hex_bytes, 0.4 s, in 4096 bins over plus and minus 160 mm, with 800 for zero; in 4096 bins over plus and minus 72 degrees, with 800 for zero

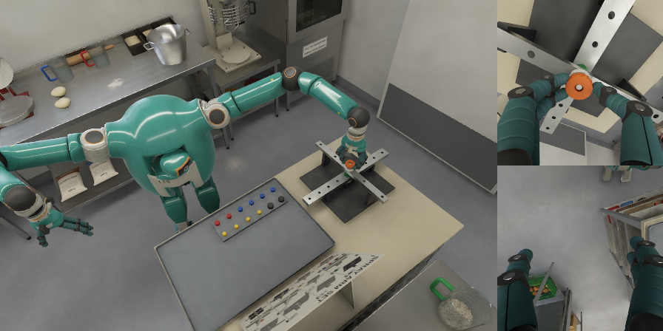R -707 878 475, -1 100 0, 96 1 29, 126, tips 0 -75 146, 12 74 147, -12 74 147. L 305 959 783, 2 100 -2, -84 2 54, 29, tips 0 24 145, 12 -22 146, -12 -23 146. Base. Camera 1099, -8 76 64, 99 10 0

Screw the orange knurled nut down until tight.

80080080080080080000080080080080080080080080080080680080180180489DBE380089B82780078081B800793819800800800
